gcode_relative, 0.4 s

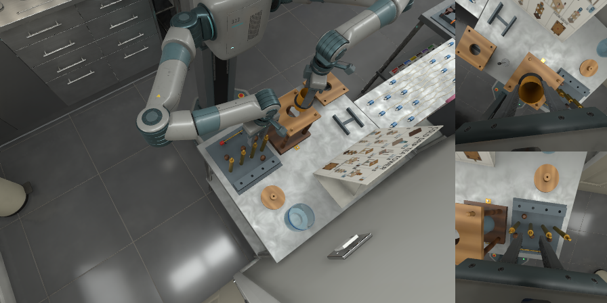R 515 -211 990, 0 0 -100, 0 -100 0, 44. L 506 21 1084, 0 1 -100, 71 -70 0, 57. Base. Camera 805 -566 1901, -31 23 -92, 56 83 2

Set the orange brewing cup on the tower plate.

T1 G91 G1 X0.1 Y-0.1 Z-0.1
T2 G91 G1 X-4.8 Y-8.3 Z-18.3 A0.0 B0.0 C0.0 S47.1
